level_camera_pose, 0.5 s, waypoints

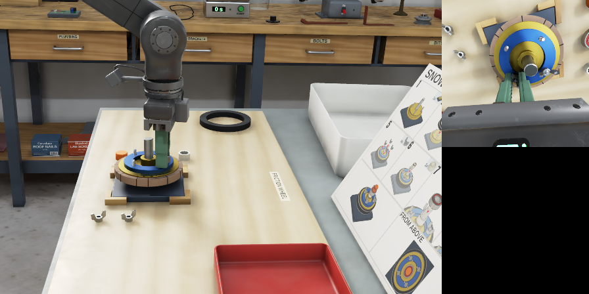R -91 419 986, 0 100 0, 8 0 100, 11. Base. Camera 500, 1 37 93, 100 -4 0
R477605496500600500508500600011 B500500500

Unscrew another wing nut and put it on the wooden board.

R478605496500600500503500600026
